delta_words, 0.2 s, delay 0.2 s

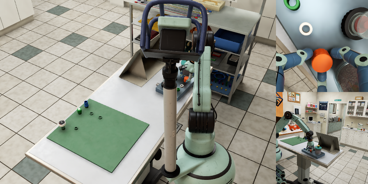R 318 1160 1511, -17 98 9, 2 -9 100, 38, tips 0 -27 146, 23 13 146, -24 14 146. Base. Camera 1225, 0 64 76, 100 0 0

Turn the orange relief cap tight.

R right 1 down 2 away 1 tipaway 2 ccw 25 tipleft 6 open 2t500499500i501501500m501500500 B500500500
